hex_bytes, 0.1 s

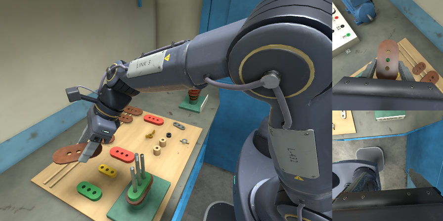R 394 246 723, 0 100 0, 42 0 91, 110. L -212 349 327, -55 81 -23, -39 0 92, 57. Base. Camera 534, 1 56 83, 100 -2 0

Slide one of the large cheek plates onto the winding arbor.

8008008008008008000007D978172B8867E874B934800800800
